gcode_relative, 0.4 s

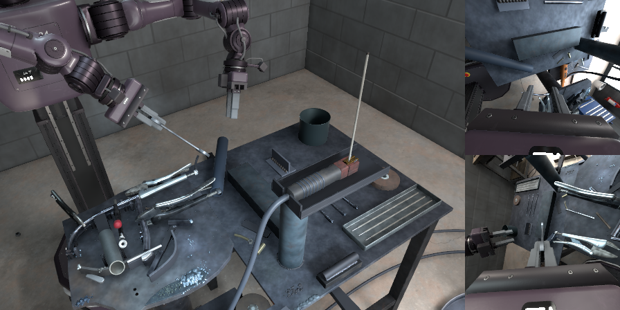R 434 214 1080, 24 62 -74, 29 -78 -56, 7. L 402 443 1007, 35 -35 -87, 89 -17 43, 36. Camera 1204 11 1597, -68 36 -63, 50 86 -5

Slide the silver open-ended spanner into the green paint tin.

T1 G91 G1 X0.0 Y-0.1 Z0.0 A0.0 B0.0 C0.0 S0.4
T2 G91 G1 X-19.0 Y86.5 Z-30.6 A15.8 B0.6 C0.2 S35.9
